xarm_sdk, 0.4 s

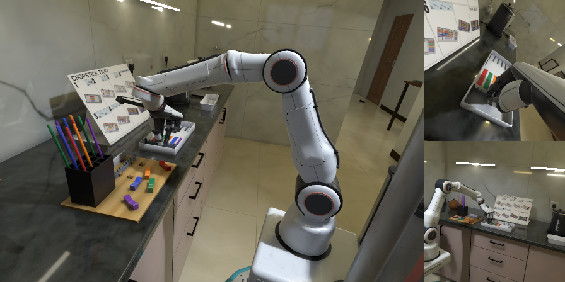R 657 -120 878, 1 -7 -100, 14 -99 7, 0, tips 21 56 177, 34 76 179, 9 78 178, -14 61 79, -31 60 72. Base. Camera 162 647 1309, 31 -85 -42, -92 -37 9
arm.set_servo_cartesian([657.1, -119.8, 877.5, 176.1, -0.1, 8.4])
arm.set_gripper_position(0)
arm.move_thumb(21.3, 55.9, 176.7)
arm.move_index(34.0, 76.0, 178.7)
arm.move_middle(9.1, 77.6, 177.9)
arm.move_ring(-14.2, 60.9, 79.4)
arm.move_little(-31.0, 59.5, 72.3)
base.move(0.0, 0.0, 0.0)

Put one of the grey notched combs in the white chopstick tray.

arm.set_servo_cartesian([657.4, -120.3, 877.6, 176.1, 0.0, 8.4])
arm.set_gripper_position(25)
arm.move_thumb(21.0, 53.2, 177.2)
arm.move_index(34.0, 79.0, 178.9)
arm.move_middle(9.2, 80.4, 178.1)
arm.move_ring(-14.4, 61.4, 79.1)
arm.move_little(-30.3, 59.3, 72.8)
base.move(0.1, 0.0, 0.0)
